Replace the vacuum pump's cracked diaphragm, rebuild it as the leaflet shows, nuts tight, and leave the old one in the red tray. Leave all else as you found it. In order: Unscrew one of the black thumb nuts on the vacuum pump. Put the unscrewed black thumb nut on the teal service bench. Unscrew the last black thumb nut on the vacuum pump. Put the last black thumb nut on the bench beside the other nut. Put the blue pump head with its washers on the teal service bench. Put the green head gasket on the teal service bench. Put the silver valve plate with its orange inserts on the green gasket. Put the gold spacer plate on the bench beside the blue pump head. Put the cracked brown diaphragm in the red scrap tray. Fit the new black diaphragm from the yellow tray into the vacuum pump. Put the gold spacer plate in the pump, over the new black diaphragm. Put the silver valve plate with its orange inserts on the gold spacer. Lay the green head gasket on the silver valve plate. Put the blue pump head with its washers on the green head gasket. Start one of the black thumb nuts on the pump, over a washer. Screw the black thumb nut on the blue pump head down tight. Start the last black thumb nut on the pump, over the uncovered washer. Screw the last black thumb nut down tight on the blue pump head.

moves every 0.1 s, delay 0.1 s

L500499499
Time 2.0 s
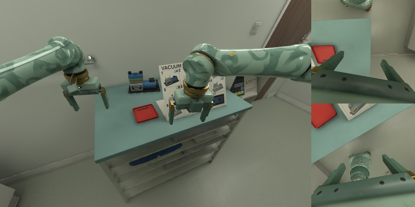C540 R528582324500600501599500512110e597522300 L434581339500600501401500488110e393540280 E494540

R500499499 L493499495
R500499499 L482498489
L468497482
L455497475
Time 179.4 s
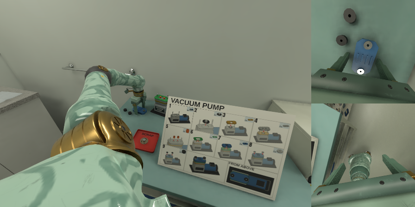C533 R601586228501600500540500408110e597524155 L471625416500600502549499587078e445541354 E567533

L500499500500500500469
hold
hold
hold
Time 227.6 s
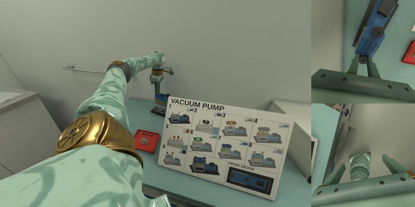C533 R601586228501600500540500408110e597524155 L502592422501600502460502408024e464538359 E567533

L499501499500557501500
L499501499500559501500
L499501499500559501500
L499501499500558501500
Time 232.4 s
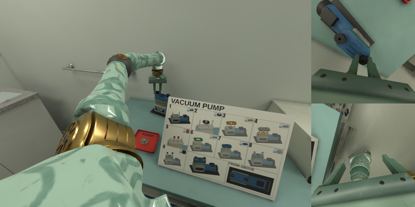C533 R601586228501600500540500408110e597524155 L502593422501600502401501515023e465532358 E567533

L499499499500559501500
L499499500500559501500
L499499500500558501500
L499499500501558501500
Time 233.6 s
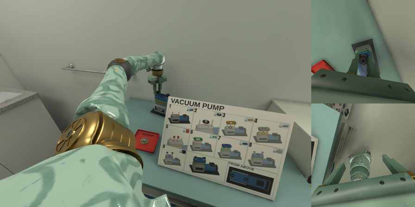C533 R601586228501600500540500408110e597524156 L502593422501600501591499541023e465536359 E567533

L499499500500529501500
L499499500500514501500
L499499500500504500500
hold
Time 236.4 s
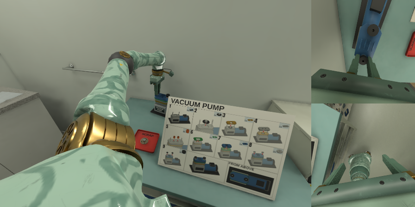C533 R601586228501600500540500408110e597524156 L502593422501600501454502411022e467529358 E567533

L499500499500547500495
L499500499500557500500
L499500499500559500500
L499500500500559501500
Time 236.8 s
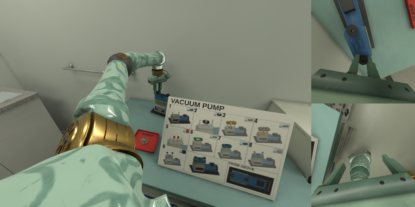C533 R601586228501600500540500408110e597524155 L502593422501600502408501460022e466531358 E567533

L499500500500559501500
L499500500500559501500
L499500500500559501500
L499500500501558501500
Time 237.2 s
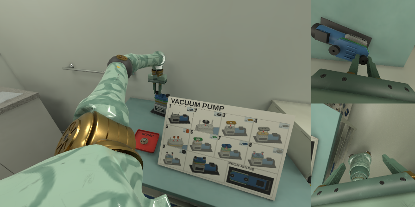C533 R601586228501600500540500408110e597524156 L502593422501600501417500556022e466533358 E567533

L499500500501559501500
L499500500501559501500
L499500500501558501500
L499500500501559501500
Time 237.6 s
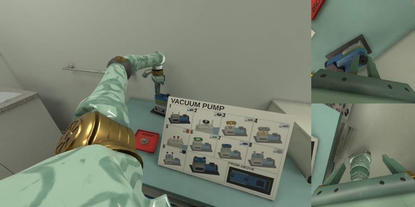C533 R601586228501600500540500408110e597524155 L502593422501600501481499598022e465534358 E567533

L499500500501559501500
L499500500500558501500
L499500500500558501500
L499500500500559501500e498506501
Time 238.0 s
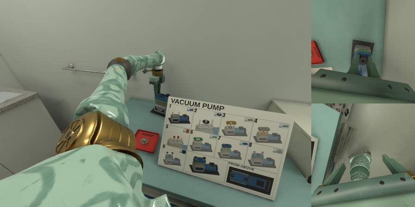C533 R601586228501600500540500408110e597524156 L502593422501600501564498577022e465535359 E567533

L499500500501557501500
L499500500501544501500
L499500500500528501500
L499500500500514500500
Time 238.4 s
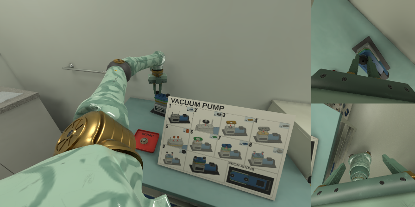C533 R601586228501600500540500408110e597524156 L502593422501600502599499514022e464537359 E567533

hold
hold
L499500500500475500514
L499500500500451500510
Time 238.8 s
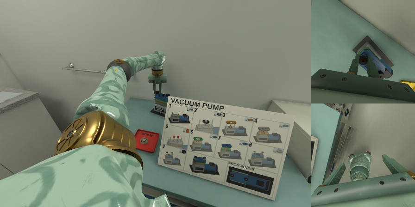C533 R601586228501600500540500408110e597524156 L502593422501600502599499510022e464537359 E567533

L500499500500442500500
L500499499500441499500
L500499499500441499500
L500499500500441500500
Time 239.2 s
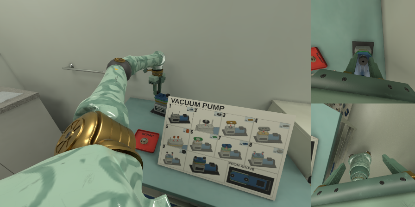C533 R601586228501600500540500408110e597524155 L501593422501600502556498583032e464535359 E567533

L500499500500442500500e500500500
L500499499500441499500
L499500499500441499500
L500500500500441499500
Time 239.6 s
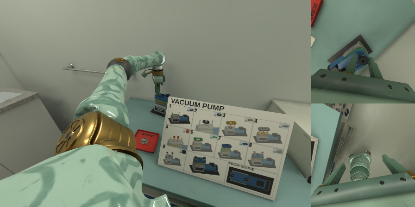C533 R601586228501600500540500408110e597524156 L502593422501600502471499596032e465535359 E567533

L500499500500441500500
L500499499500441500500
L500499499500441499500
L499500499500441499500
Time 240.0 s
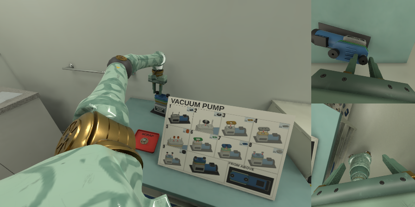C533 R601586228500600500540500408110e597524156 L502593422500600502407500537032e465533358 E567533

L499499500500441499500
L500499500500442499500
L500500500500442500500e502498499
L500500500500444499500
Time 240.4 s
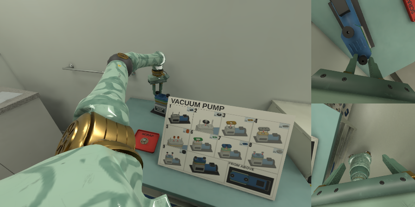C533 R601586228501600500540500408110e597524156 L501593422501600502413501451032e466531358 E567533

L500499499500457499500
L500499499500472500487
L499499500500486500500
L499500500500499500500
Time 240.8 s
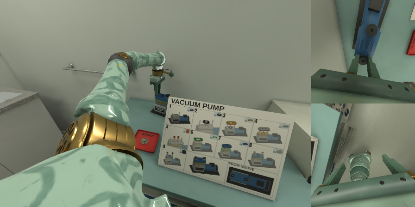C533 R601586228501600500540500408110e597524156 L502593422501600502453502412023e467530358 E567533

L499500500500523500494
L499500500500547500500
L499500500500557501500
L499500500500558501500
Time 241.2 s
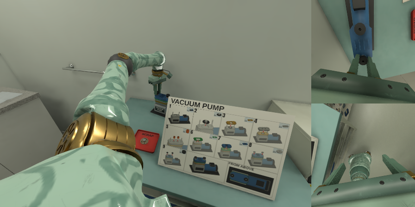C533 R601586228501600500540500408110e597524156 L502593422501600502413502451022e466532358 E567533

L499500500500559501500
L499500500500559501500
L499500500500558501500
L499500500500559501500
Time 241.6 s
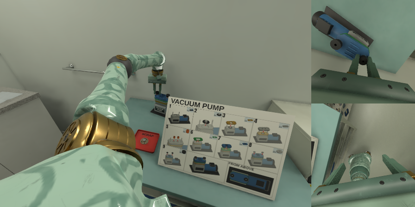C533 R601586228501600500540500408110e597524156 L502593422501600502403501526022e465533358 E567533

L499500500500559501500
L499500500500558501500
L499500500501559501500
L499500500501559501500
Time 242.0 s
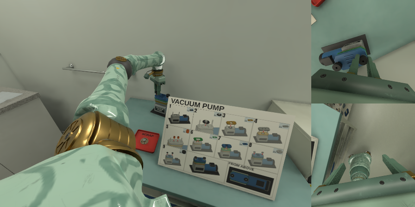C533 R601586228501600500540500408110e597524156 L502593422502600501459500591022e465534359 E567533

L499500500501559501500
L499500500501559501500
L499500500501559501500
L499500500501559501500e498505501
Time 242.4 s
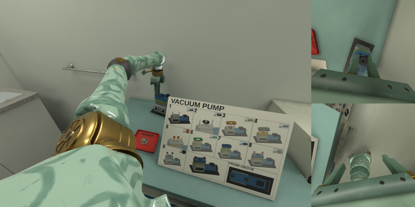C533 R601586228500600500540500408110e597524156 L502593422501600501546499589022e465535359 E567533

L499500500501559501500
L499500500501556501500
L499500500501543500500
L499500500500525500515
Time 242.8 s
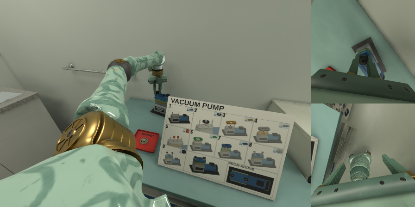C533 R601586228501600500540500408110e597524156 L502593422501600501597499524022e465536359 E567533

L499500499500490500510
L499500499501457500500
L500499500501443500500
L500499500500441499500
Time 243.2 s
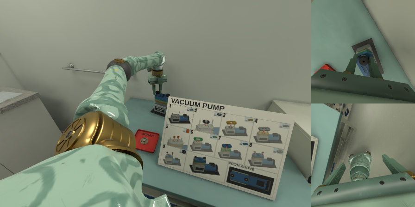C533 R601586228501600500540500408110e597524155 L501593422500600502586499551032e464536359 E567533

L500499500500442499500e501499501
L500499500500442499500
L500500499500441499500
L500499499500441499500
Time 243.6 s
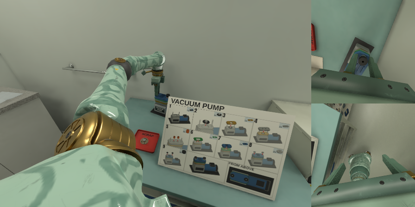C533 R601586228501600500540500408110e597524156 L501593422501600502515498599032e465535359 E567533

L500499499500441500500
L500499500499442500500e503500500
L500499500500441499500
L499500500500441499500
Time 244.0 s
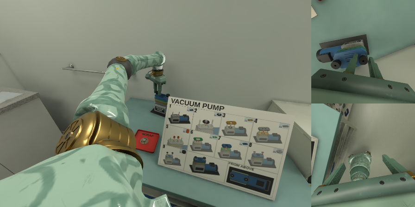C533 R601586228500600500540500408110e597524156 L501593422501600502424499565032e465534358 E567533

L500499499500442499500
L500499499500441499500
L499500499500441500500
L499500500500441500500
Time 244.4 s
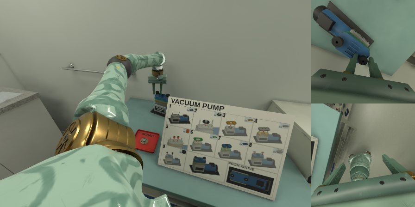C533 R601586228501600500540500408110e597524156 L502593422501600502400501493032e465533358 E567533

L500499500500441499500
L500499499500444499500
L500499499500456499500
L500499500500471500500
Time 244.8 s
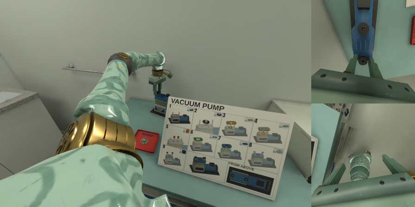C533 R601586228501600500540500408110e597524156 L502593422501600502439502421032e467531358 E567533

L499500500500486500500
hold
hold
L500499500500500500500
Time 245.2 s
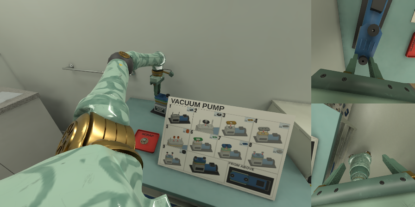C533 R601586228501600500540500408110e597524156 L501593422501600502455502411032e467530358 E567533

hold
hold
L499500499500500500482
hold
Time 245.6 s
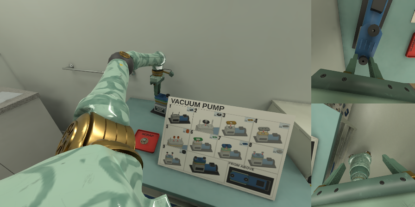C533 R601586228501600500540500408110e597524156 L502593422501600502455502411029e467530358 E567533

hold
hold
L499500499500504500500
L499500499500521500500
L499500499500539500500
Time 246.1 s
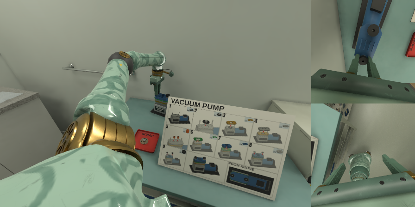C533 R601586228501600500540500408110e597524155 L502593422501600502453502412023e467530358 E567533

L499500500500548500500
L499499500500550500500
L499499500500549501500
L499499499500549501500
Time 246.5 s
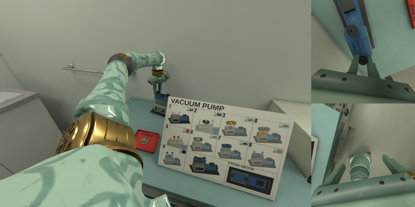C533 R601586228500600500540500408110e597524156 L501593422501600501409502459023e466531358 E567533

L499499499500549501500
L499499499500549501500
L499499500500549501500
L499499500500548501500
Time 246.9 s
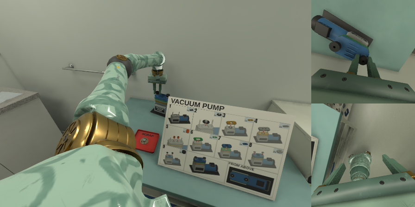C533 R601586228501600500540500408110e597524155 L502593422501600501405501532023e465533358 E567533

L499499500500541501500
L499499500501532501500
L499499500501528501500
L499499500500527500500
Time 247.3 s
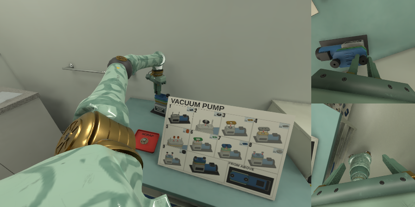C533 R601586228501600500540500408110e597524155 L502593422501600502445499584023e465534358 E567533

L499499500500527501500
L499499500501527501500
L499499500501527500500
L499499500500527500500
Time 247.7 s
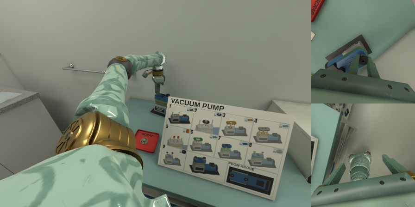C533 R601586228501600500540500408110e597524156 L502593422501600502478499598022e465534358 E567533

L499499500500527500490
L499499500500528500500
L499499500500528501500
L499499500501527501500
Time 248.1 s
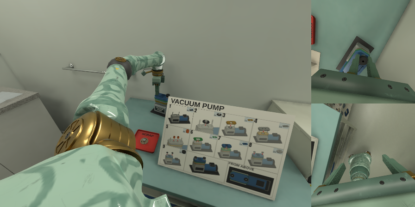C533 R601586228500600500540500408110e597524156 L502593422501600501519499598022e465535359 E567533

L499499500501528500500e497505501
L499499500500527500500
L499499500500520500500
L499499500501513500500
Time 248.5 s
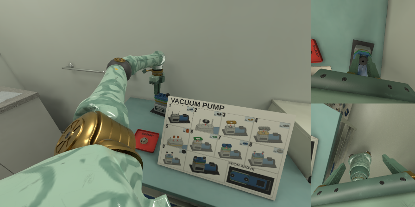C533 R600585228501600500540500408110e597524155 L501592422501600501556499583022e464535358 E567533

L499499500501511500500
L499499499500511500500
L499499500500497500500
hold
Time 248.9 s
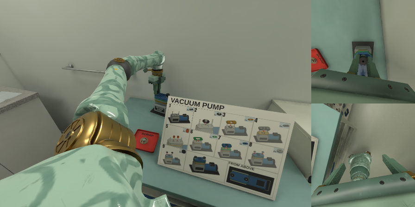C533 R600585228501600500540500408110e597524155 L501593422501600501569498573022e464535358 E567533

hold
hold
hold
L500499499500498500528
hold
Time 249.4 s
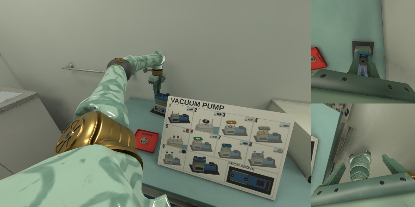C533 R600585228501600500540500408110e597524155 L501593422501600501565498576022e464535358 E567533

hold
L499500500
L499496500
L499485499
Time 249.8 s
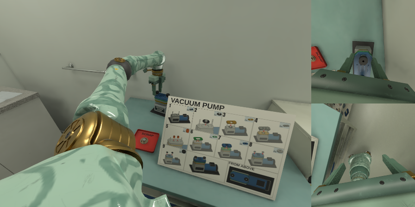C533 R600585228501600500540500408110e597524155 L501593422501600501564498577050e465535359 E567533

L499476495
L498476486
L495480473
L491483459
